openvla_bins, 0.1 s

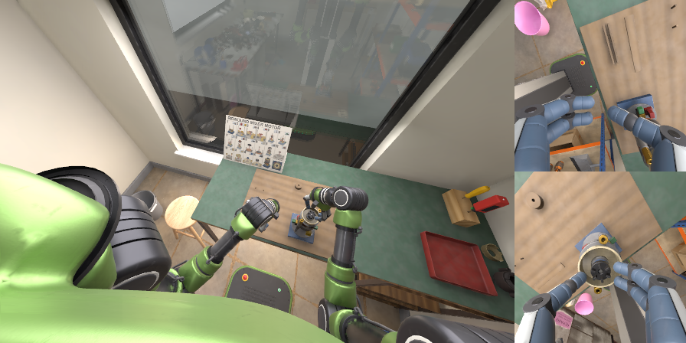R 241 170 733, 3 59 81, 63 62 -47, 38, tips 0 -28 146, 12 27 146, -12 27 147. L 41 214 738, -2 59 81, 64 -61 46, 17, tips 0 18 129, 12 -16 130, -12 -16 130. Base. Camera 947, 0 -57 -82

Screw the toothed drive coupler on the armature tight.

130 127 125 128 128 128 80 128 126 128 128 130 128 128 130 128 128 128 128 128 128 128 38 128 130 128 128 126 128 128 126 128 128 128 128
